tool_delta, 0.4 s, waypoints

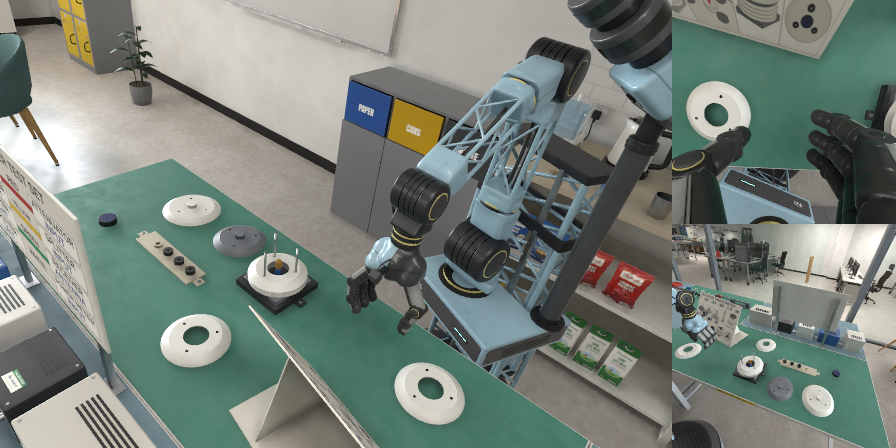R 179 691 690, -8 99 -7, -76 -2 65, 78, tips 0 -57 176, 30 43 178, 0 44 178, -30 44 178. Base. Camera 826, 7 57 82, 99 -12 0

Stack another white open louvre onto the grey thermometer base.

R494409544503491498486t500508500i500496500m500497500r500497500 B500500500
